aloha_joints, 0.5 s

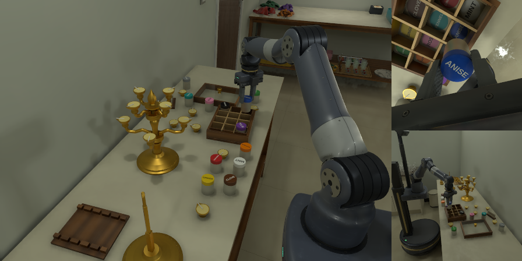R joints 59 58 45 0 78 -14, 375 -526 149, -1 1 -100, -71 -71 -1, 41. Torso joints 507. Base. Camera 263 566 729, 24 -79 -57, -96 -29 0
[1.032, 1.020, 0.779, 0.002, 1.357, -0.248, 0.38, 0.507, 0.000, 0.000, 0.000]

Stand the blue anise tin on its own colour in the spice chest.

[1.040, 1.053, 0.736, -0.006, 1.358, -0.250, 0.29, 0.507, 0.000, 0.000, 0.000]
